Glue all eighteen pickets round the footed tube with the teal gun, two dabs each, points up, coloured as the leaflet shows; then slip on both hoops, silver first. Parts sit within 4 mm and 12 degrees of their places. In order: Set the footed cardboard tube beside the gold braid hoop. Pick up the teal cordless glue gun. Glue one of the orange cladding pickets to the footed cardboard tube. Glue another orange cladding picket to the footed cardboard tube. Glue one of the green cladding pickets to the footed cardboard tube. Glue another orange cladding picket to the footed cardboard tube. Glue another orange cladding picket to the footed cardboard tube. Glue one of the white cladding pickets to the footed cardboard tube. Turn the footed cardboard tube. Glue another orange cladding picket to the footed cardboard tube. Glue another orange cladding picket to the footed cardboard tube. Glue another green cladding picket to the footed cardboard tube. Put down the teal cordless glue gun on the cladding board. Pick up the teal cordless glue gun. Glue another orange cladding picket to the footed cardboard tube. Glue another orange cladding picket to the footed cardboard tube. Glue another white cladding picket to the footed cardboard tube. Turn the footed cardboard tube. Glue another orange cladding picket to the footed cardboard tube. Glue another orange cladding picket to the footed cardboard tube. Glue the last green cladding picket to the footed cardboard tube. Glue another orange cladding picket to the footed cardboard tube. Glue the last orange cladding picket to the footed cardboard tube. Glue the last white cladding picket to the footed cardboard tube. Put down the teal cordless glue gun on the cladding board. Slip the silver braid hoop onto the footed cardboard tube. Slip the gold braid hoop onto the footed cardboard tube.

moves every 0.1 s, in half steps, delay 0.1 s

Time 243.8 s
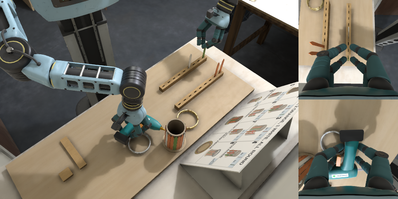C555 R479673347488599492415494552028t518483631i519528631m481525631r481466630e410609364 L548659431459584464434500575003t518510631i519490631m481490631r481512631e538598519

Ri502484496m503482494r501513498 Lt500495500i500505500r500495500
Ri502484496m503482494r501512498 Li500504500r500494500
Ri502484496m503482494r501513498 Lt500497498i500505498m500505497r500495498
Ri502484496m503482494r501513498 Lt500496498i500505497m500506497r500495497
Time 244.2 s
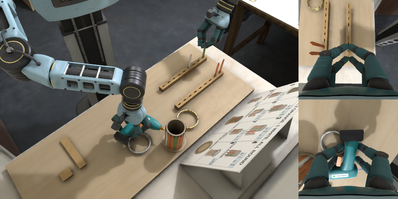C555 R479673347488599492415494552028t519483631i519528631m481525631r481466631e410609364 L548659431459584464434500575000t518506632i519492632m481493632r481509632e538598519

Ri502484496m503482494r501513498 Li500505497
Ri502484496m503482494r501513498 Lt500497498
Ri502484496m503482494r501513498
Rt500509497i502487497m504485496r501509499 L496488501
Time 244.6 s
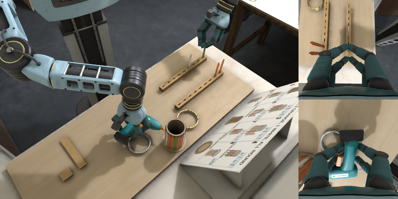C555 R479673347488599492415494552028t519483631i519528631m481525631r481466631e410609364 L548659431459584464434500575000t518505631i519493631m481494631r481509631e538598519

Rt500508497i502489497m504488496r501507499 L496464501
Rt499507498i502491498m503489497r501506499 L490442494500500498500
Rt499506498i502492498m503490497r501506499 L478430474497496495500e500504500
Ri502493499m503491498r501506500 L460440450494490493500
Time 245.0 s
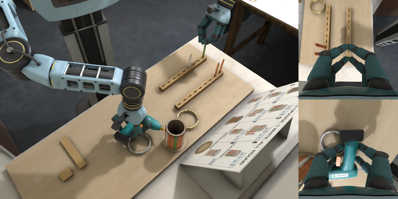C555 R479673347488599492415493552029t518483631i519528631m481525631r481464631e410609364 L547653430460584464434501575000t518506631i519493631m481494631r481509631e538598520

Ri502493499m503491498r501506500 L445464422492486492500i500504498
R491498506500502500500t500505499i502493499m503492498r501506500 L435490406492486492500
R473498518500506500500i502493499m503492498 L429504397489486490500t500498499
R447496529500510500500i502493499m503492498r500506499 L427510396489486490500
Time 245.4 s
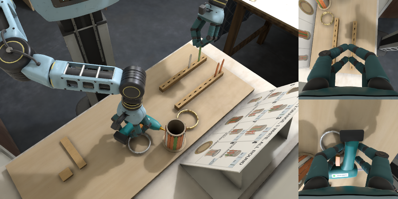C555 R478673347488599492415493552030t518483631i519528631m481525631r481462631e410609364 L539647417467585458429507570000t518506631i519493631m481494631r481509631e541597516

R420494527500514500500i502494499m503492498 L427510396489486490500
R402492519500516500500i502494498m503492498 L427510396489486490500
R393490508502518500500i502494498m503492498 L426510394489486490500
R398490501502516501500i502494498m503492498 L426510394489486490500e538460372
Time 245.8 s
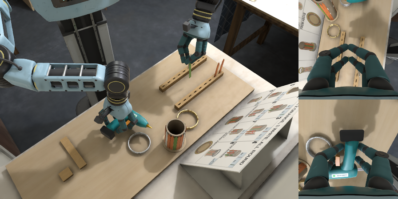C555 R463672351488599493420495560030t518483631i519529631m481525631r481462631e393610359 L526650396477584451423516562000t518506631i519493631m481494631r481509631e552590497

R413490498502516501500i502494499m503492498 L427510396488486491500e527460360
R436492498502512501500i502494499m503492498 L429512397488486491500
R461494501i502494499m503492498 L429512399489488490500
R482496500i502494499m503492498 L435512404489488490500i500503498
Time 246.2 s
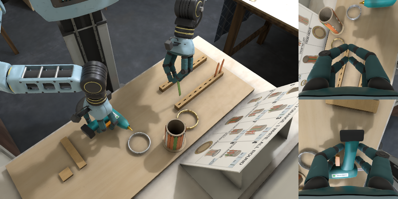C555 R451671351487599494425494566030t518483631i519529631m481526631r481462631e382609358 L514652378486582445420523555000t518506631i519493631m481494631r481509631e555584473

Ri502494499m503492498 L442508419492490492500
Ri502494499m503492498 L457506440492492494500
Ri502494499m503492498 L474502467
Ri502494499m503492498
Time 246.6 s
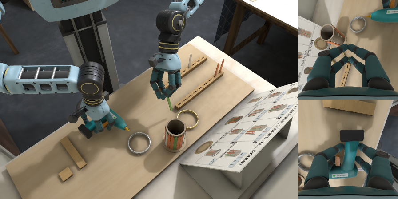C555 R450671350487599495425493566030t518483631i519529631m481526631r481462631e381609358 L506653366492581442418528550000t518506631i519493630m481494631r481509631e553583458

Ri502494499m503492498
Ri502494499m503492498
Ri502494499m503492498
Ri502494499m503492498
Ri502494499m503492498
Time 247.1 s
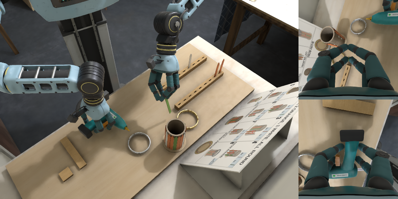C555 R450671351487599495425493566030t518483631i519529631m481526631r481462631e381609358 L506653365493580441418529550000t518506631i519493630m481494631r481509631e553584456

Ri502494499m503492498 L498498500
Ri502494499m503492498 L497502480
Rt500505498i502494499m503492498 L494508456e486496456
Ri502494499m503492498 L487512433e476498434
Ri502494499m503492498 L478514423e467504421
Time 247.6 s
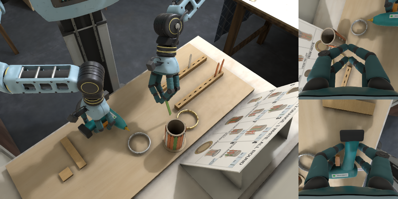C555 R451671351487599495425493566030t518483631i519529631m481526631r481462631e381609358 L506654362493580441418529550000t518506631i519493630m481494631r481509631e552584453

Ri502494499m503492498 L475514426498500500500e467506428
Ri502494499m503492498 L477514438
Ri501494499m503492498 L486512456
Ri501494499m503492498 L491508471
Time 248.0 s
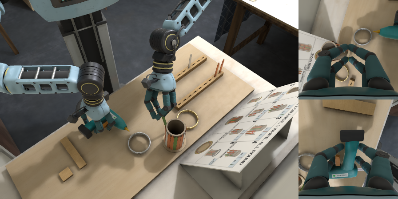C555 R450671350487599495425493566030t518483631i519529631m481526631r481462631e381609358 L502657349493580441418529550000t518506631i519493630m481494631r481509631e546584441

Ri501494499m503492498 L496506484
Ri501494499m503492498 L498504490
Ri501494499m503492498 L499504496
Ri501494499m503492498 L500504498
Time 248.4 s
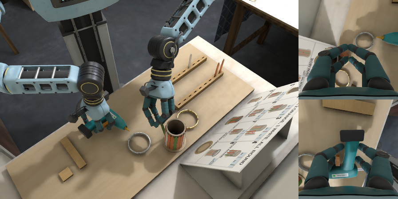C555 R450671351487599495425493566030t518483631i519529631m481526631r481462631e381609358 L501658345493580441418529550000t518506631i519493630m481494631r481509631e544586437

Ri501494499m503492498 L495504505497500495500t500501499i500500499m500502498r500498498
Ri501494499m503492498 L490502509493500487500t500509500i500493500m500494499r500505499
Ri501494499m503492498 L486500511486500476500t500514501i500487501m500487500r500510500
Ri501494499m503492498 L488496509482500465500t500513501i500488501m500487500r500511501
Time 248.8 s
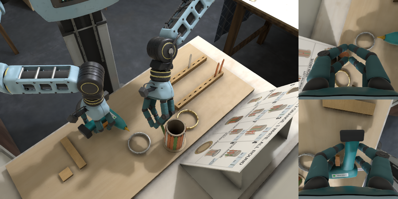C555 R450671351487599495425493566030t518483631i519529631m481526631r481462631e381609358 L501659345495579439419532549001t518508630i519491630m481493631r481510630e544586437

Ri501494499m503492498 L489494507476500460500r500508501
Ri501494499m503492498 L491494504474500459500e484510477
Ri501494499m503492498 L493492504474500459500
Ri501494499m503492498 L497490503474498459500t500499500
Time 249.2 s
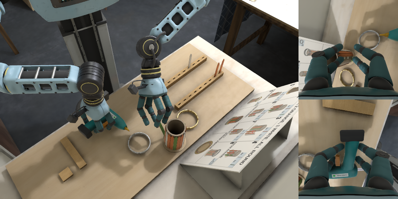C555 R450671351487599495425493566030t518483631i519529631m481526631r481462631e381609358 L499658346510571430428554544025t518521631i519480631m481481631r481520631e542588434

Ri501494499m503492498 L506490499481498470500
Ri501494499m503492498 L517490492i500501500
Ri501494499m503492498 L524492488497500495500
Ri501494499m503492498 L526494488
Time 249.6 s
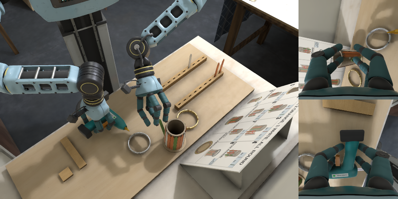C555 R450671351487599495425493566030t518483631i519529631m481526631r481462631e381609358 L501656344523558422440572536024t518520631i519480631m481480631r481520631e540590432

Ri501494499m503492498 L520496489
Ri501494499m503492498 L513498493
Ri501494499m503492498 L507498496
Ri501494499m503492498 L506498499
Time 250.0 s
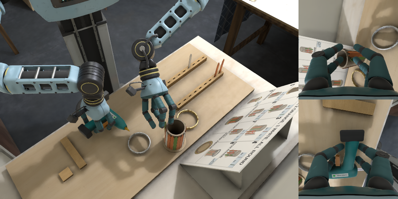C555 R450671351487599495425493566030t518483631i519529631m481526631r481462631e381609358 L504656342523558422441572536024t518520631i519480631m481480631r481520631e541589432

Ri501494499m503492498 L504498499
Ri501494499m503492498 L504498499
Ri501494499m503492498
Ri501494499m503492498
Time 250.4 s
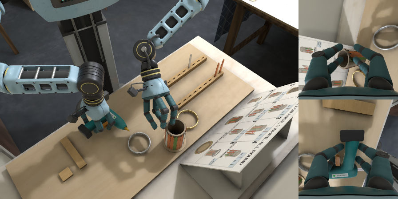C555 R450671351487599495425493566030t518483631i519529631m481526631r481462631e381609358 L505656342523558422441572536023t518520631i519480631m481480631r481520631e541589433

Ri501494499m503492498
Ri501494499m503492498
Ri501494499m503492498
Ri501494499m503492498
Ri501494499m503492498
Ri501494499m503492498 L500500502
Ri501494499m503492498 L501498504
Ri501494499m503492498
Ri501494499m503492498 L501498504
Rt500504499i501494499m503492498 Le497494495
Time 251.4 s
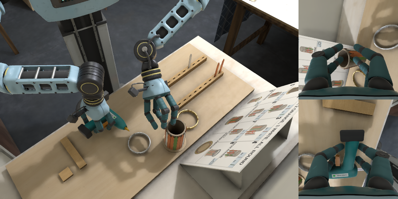C555 R450671351487599495425493566030t518483631i519529631m481526631r481462631e381609358 L506656342523558422440572536023t518520631i519480631m481480631r481520631e541589433

Ri501494499m503492498
Ri501494499m503492498
Rt500505499i501494499m503492498 L497490507502502501500t500495500i500505500m500504500r500495500
Ri501494499m503492498 L494470518506504507500
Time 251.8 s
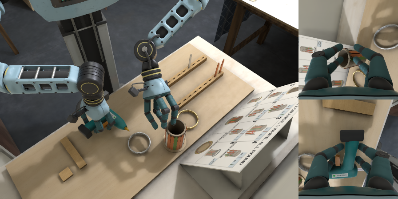C555 R450671351487599495425493566030t519483631i519529631m481526631r481462631e381609358 L506656342523558422440572536023t518520631i519480631m481480631r481520631e541588433

Ri501494499m503492498 L502456536511506514500m500504500
Ri501494499m503492498 L530464567517510521500t500497499i500504499m500504499r500495499
Ri501493499m503492498 L562478588522512524500t500499500i500501500m500502500r500499500e558462616
Ri501493499m503492498 L584490604523514528500e555468639
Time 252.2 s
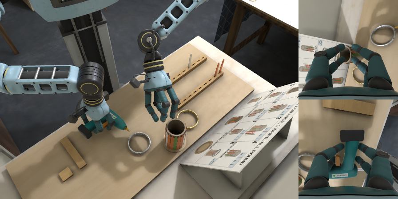C555 R450671350487599495425493566030t519483631i519529631m481526631r481462631e381609358 L508650349515565426437564543012t518514631i519486631m481485630r481515631e548583445

R510496508498502500500i501493499m503492498 L590496606523514530500t500501500e545488650
R533496519500506500500i501494499m503492498 L592498606524512531500t500501500e534516656
R563494533500512500500i501494499m503492498 L592498604525512529500e520524647
R593492546500516500500i501494499m503492498e596510517 L594500604525514529500e504524631
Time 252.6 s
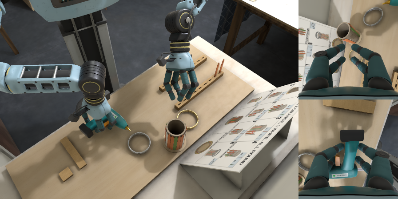C555 R453671352486599495426493567030t519483631i519529631m481526631r481462631e386610358 L523650367498576435431546556013t518515631i519485631m481485631r481515631e555583472

R613490552498520499500i501493499m503492498 L594500604523514530500
R621492552500522498500i501493499m503492498 L591500602523514530500
R613490537500520498500i501493499m503492498 L589498602523514530500
R588492508i501494499m503492498 L589498602525514529500
